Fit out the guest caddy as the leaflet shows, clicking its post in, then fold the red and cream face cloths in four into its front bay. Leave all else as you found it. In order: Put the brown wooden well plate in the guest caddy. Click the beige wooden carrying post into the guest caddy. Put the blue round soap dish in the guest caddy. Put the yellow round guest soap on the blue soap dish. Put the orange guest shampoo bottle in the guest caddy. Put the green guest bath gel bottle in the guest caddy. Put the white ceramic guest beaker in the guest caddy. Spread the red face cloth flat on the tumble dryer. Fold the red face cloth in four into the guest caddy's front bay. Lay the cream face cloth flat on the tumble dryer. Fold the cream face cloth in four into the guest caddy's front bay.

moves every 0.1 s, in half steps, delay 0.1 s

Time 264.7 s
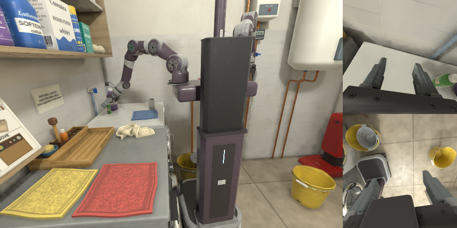C519 R652553567500600500599500514094e625445529 L368572532423563490489502599056e446479520

L511488627504538498500
L509488600503528500500
L507492566501518498500
L505494534
L502496511
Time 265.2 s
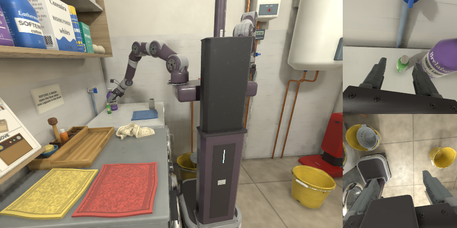C519 R652553568500600500599500514094e625445529 L370570556424564508511501599056e449480526

hold
hold
hold
hold
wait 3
L492510497
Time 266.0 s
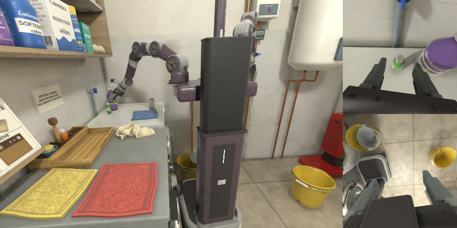C519 R652553567500600500599500514094e625445529 L370570558424564509513501599056e449480526

L483526499
L470546503502500501500
L464554505
L464554505
L466542505
